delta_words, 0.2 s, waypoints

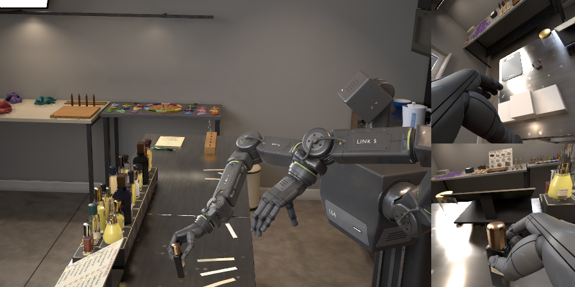R -92 789 1467, -14 67 -73, -98 1 19, 15, tips 17 29 103, 17 57 105, 2 55 105, -11 50 102, -23 52 92. L 142 503 1089, 0 100 0, 92 0 38, 81, tips 13 10 103, 18 -89 104, 3 -89 105, -11 -90 102, -24 -88 86. Base. Camera 1810, 1 28 96, 100 -2 0

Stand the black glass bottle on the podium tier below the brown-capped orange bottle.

R up 11 away 2 ccw 3 close 14t497529485i500479493m502491496r501496499l500500500 L right 0 tipaway 0 B500500500
